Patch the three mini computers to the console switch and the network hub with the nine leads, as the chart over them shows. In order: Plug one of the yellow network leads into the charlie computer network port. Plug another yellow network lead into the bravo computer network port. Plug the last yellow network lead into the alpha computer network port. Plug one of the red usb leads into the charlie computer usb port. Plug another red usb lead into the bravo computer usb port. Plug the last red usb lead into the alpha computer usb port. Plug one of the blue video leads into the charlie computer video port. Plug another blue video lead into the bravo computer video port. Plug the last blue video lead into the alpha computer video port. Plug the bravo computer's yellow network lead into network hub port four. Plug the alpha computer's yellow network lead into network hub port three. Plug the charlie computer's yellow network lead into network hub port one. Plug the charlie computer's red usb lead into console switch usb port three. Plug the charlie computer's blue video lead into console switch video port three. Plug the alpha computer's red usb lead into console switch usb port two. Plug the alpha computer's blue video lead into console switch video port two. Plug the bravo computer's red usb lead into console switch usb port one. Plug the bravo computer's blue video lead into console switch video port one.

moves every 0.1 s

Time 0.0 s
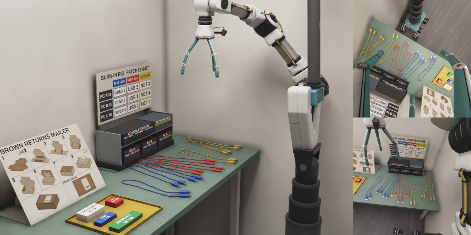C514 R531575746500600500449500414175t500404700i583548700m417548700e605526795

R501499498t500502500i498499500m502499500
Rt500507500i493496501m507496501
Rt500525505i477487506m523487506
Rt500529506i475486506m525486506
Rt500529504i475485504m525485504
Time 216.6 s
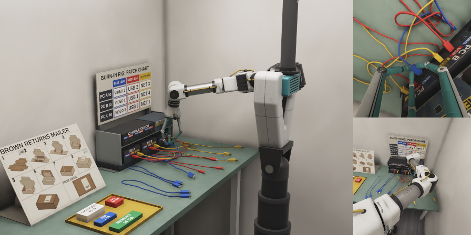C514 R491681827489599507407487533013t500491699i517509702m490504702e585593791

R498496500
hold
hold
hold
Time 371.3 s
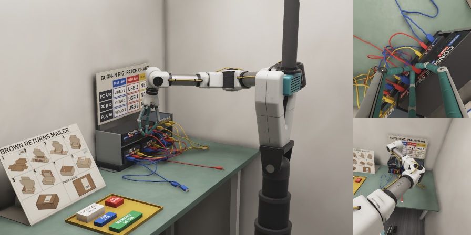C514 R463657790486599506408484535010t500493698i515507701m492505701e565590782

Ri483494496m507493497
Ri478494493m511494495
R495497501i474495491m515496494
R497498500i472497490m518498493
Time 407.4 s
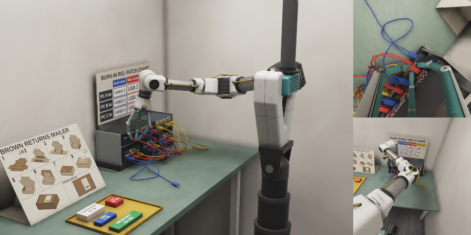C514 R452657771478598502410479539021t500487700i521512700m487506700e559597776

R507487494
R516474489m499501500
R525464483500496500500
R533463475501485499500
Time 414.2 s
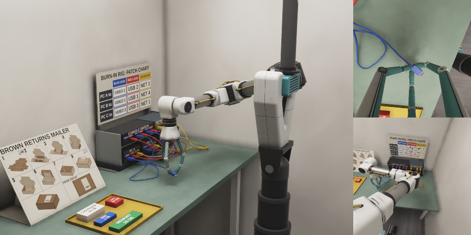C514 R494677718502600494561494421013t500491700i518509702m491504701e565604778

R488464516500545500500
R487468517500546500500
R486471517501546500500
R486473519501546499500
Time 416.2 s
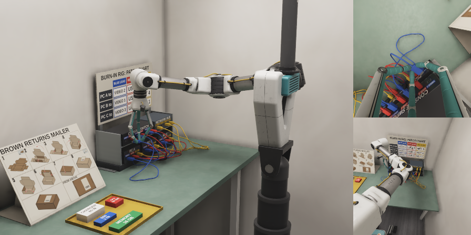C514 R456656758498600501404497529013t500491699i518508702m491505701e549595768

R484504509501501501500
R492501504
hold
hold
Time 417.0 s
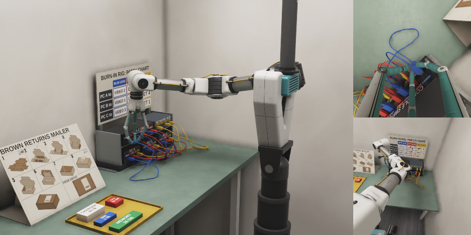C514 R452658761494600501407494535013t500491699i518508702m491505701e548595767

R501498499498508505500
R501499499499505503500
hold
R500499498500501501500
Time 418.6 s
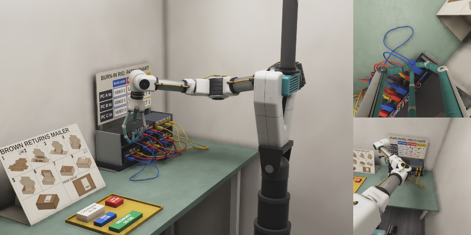C514 R449657762489599502409489540013t500491700i518507702m491504701e549597768

Rt500501500i488498496m506498497
Ri483498494m508497495
Rt500503499i479499493m509498494
Rt500516495i475499492m513498494
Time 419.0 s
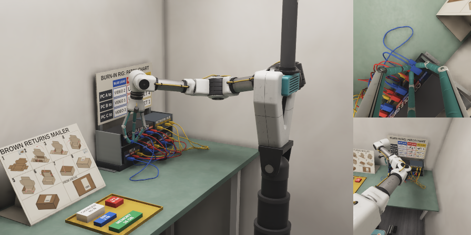C514 R449657762489599502409489540014t500490700i517508701m489504700e549596767

Rt500523492i472499491m518498493
Rt500522492i471498490m523497492
Rm524496492
R499499502i473494491m523495493
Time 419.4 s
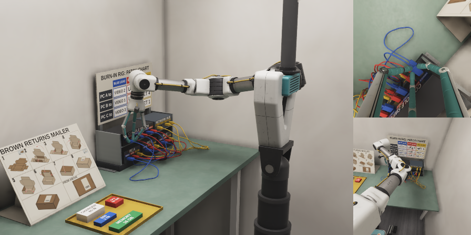C514 R450657761489599502409489540012t500495699i516512701m490507700e549597767

Ri474492491m522495494
Ri475490491m522494494
hold
hold
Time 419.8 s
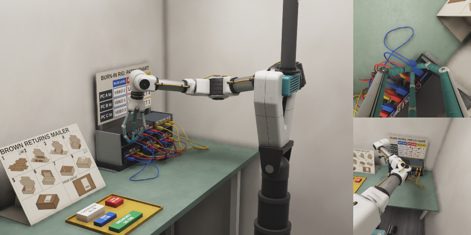C514 R450657762489599502409489540012t500495699i517512701m490507701e549597768

hold
R496499503501501502500
R493499504502501503500
R491499506
R489499506502500503500
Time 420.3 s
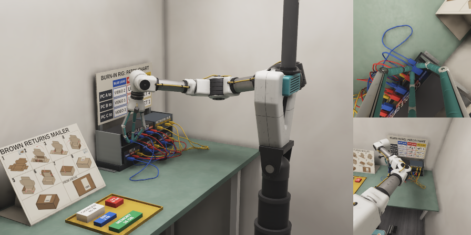C514 R448657763487599504409487540012t500494699i517510701m490506701e549597767

R490499505
R491497504i494497498m504498498
Ri488497497m508497496
Ri483496496m512497495
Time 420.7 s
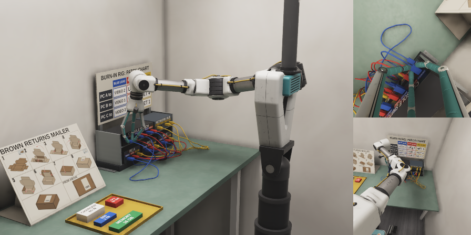C514 R448658763487599504409486539014t500490700i518507701m490503700e548597767

R495498502i477497494m516498493
R497498501i472497492m520499492
R499499500i470499491m524499491
R500499500i470500490m528499490
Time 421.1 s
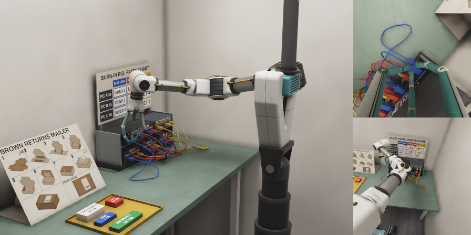C514 R448658763486599504409486540012t500492700i517509701m490504700e548597767

R500498500
Ri494497498m505498499
Ri489493496m508495498
Ri484490494m512493497
Ri479488492m516491495
Rt500494500i486492494m511494496
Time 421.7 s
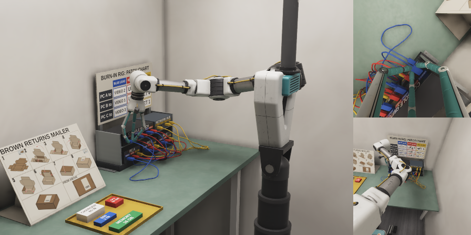C514 R448658763486599504409486540012t500494699i518509701m490505701e549597768

Rt500490500i488494495m509496496
Rt500489499i490497496m506499496
Rt500492499i491502497m504505497
Rt500497501i493508499m503510498
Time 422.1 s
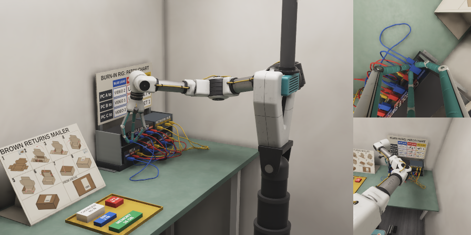C514 R447658763486599505409485540018t500484698i518506700m489502699e549597768

Rt500503501i494511500m501514500
hold
hold
hold
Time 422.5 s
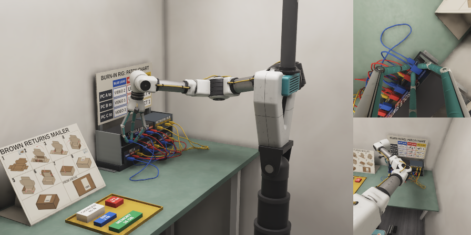C514 R448658763486599505409485540022t500486699i518514701m489510699e549597768

hold
Rt500503500i504502500m496502500
Ri505503500m495503500
Ri506503500m493504500
R499499499t500502500i502500500m493507500
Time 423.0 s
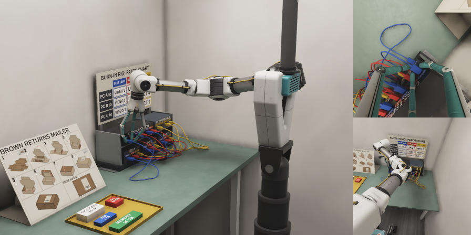C514 R448657763486599505410485540026t500488699i523517701m486509698e550597768

Ri498499500m494509501
Ri497498500m495511502
Ri497499500m497513504
Rm499514504
Rm501515503
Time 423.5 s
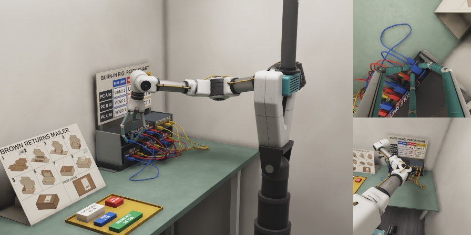C514 R448657763485599505410485540025t500488700i520516701m485511701e550597768

Rm503514501
Ri499499500m504513499
Rm504512498
Ri498499499m505511496
R498498498i496499499m504511495
R501493496m502511497
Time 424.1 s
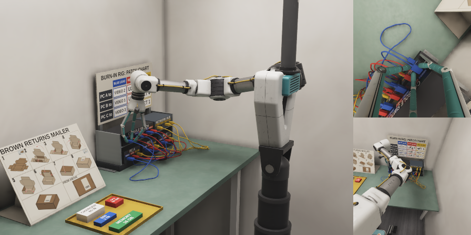C514 R448658763485599505410484541022t500489699i520515701m490511697e550598768

R506485494i495499499m498512500e503492506
R515471489500498500500i496498499m494511504
R527460485500495499500i499499500m494503505
R546458485499484497500i504500500m495492503
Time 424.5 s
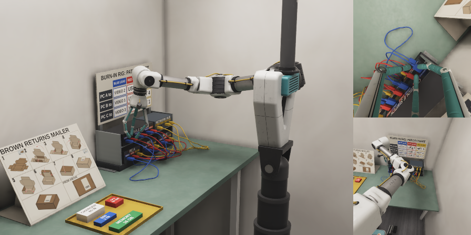C514 R452650761485599505409484539027t500489699i516514700m485522699e553595772

R561461488499471495500i505500500m499489501
R573470494500460493500i505499500m501491499e546487535
R578478498500455492500e551478536
R580484501501454491500e552475533
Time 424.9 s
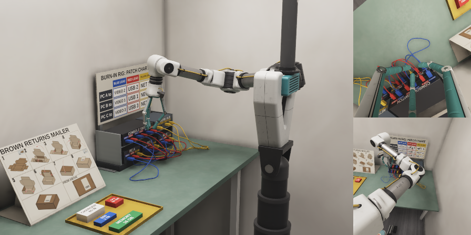C514 R475639758490599500401490501024t500489699i522513700m485510700e567590783

R577487502502456491500m500499500e553468530
R569491502502463492500e548476523
R558492501502472494500e541482517
R542495500501483496500
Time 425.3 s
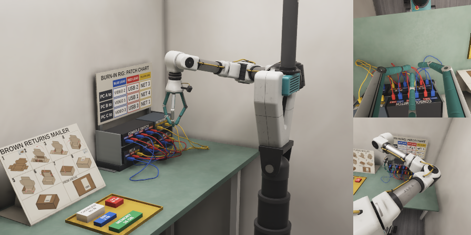C514 R500636759498600500410498457024t500489699i522513700m485509700e584582792

R527497500
R514498499
hold
hold
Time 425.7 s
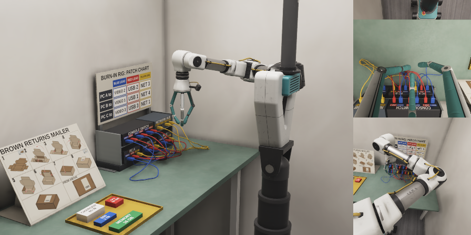C514 R507635759500600501413500450024t500489699i522513700m485509700e590581794

hold
hold
R506497500t500489500i496498500m497502500
R514496502t500484500i501501500m492504500
R529494506t500481500i507504500m488507500
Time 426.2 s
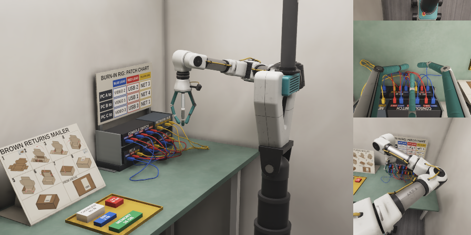C514 R508635760500600500413500450031t500479700i520512700m481511700e591581794

R543493509t500482500i513507500m485508500
R555491512t500484500i513507499m486508500
R561489513
R558490512t500496500
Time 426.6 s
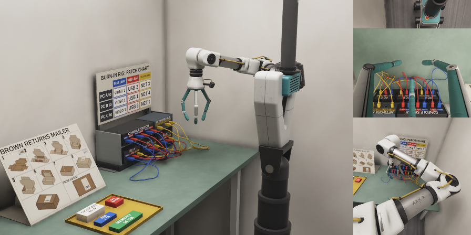C514 R525632764499600501413500450069t500458700i535520699m465520700e608579797

R549491510499500499500
R535494507
R523495504
hold
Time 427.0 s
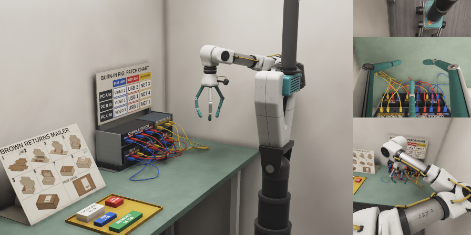C514 R539630767500600500413499450071t500458700i536521699m463521700e623577797

R505498499
hold
hold
hold
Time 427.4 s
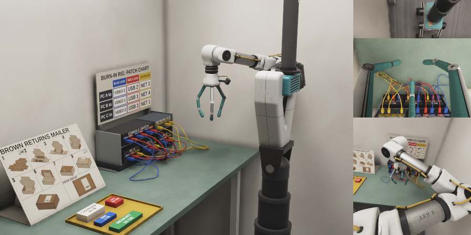C514 R540630768500600500413500450071t500458700i536521699m463521700e625576797

hold
hold
hold
hold
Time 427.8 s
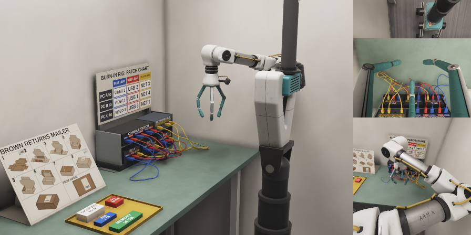C514 R540630768500600500413500450071t500458700i536521699m463521700e624576797

done
